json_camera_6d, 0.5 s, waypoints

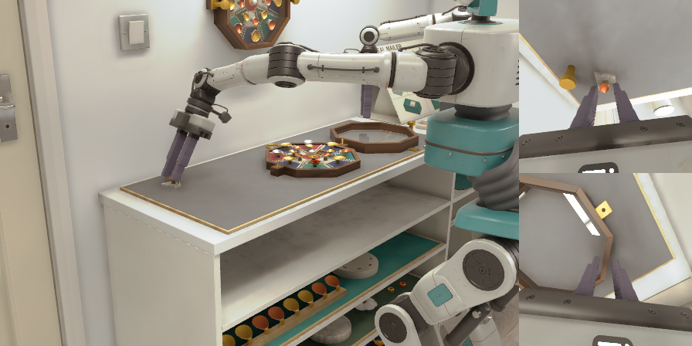R 359 -203 2070, 1 95 32, -6 -32 95, 27. L -228 4 1580, -38 93 -2, 64 24 -73, 32. Base. Camera 550, -1 -95 -32
{"right": {"position": [0.359, -0.203, 2.070], "rotation": [-0.998, 0.024, -0.056, -0.060, -0.320, 0.945], "gripper": 0.027}, "left": {"position": [-0.228, 0.004, 1.580], "rotation": [0.668, 0.290, 0.685, 0.641, 0.242, -0.728], "gripper": 0.032}, "base": [0.000, 0.000, 0.000]}

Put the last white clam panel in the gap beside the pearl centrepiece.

{"right": {"position": [0.359, -0.203, 2.070], "rotation": [-0.998, 0.024, -0.055, -0.060, -0.320, 0.945], "gripper": 0.027}, "left": {"position": [-0.227, 0.001, 1.580], "rotation": [0.668, 0.290, 0.685, 0.642, 0.242, -0.728], "gripper": 0.015}, "base": [0.000, 0.000, 0.000]}
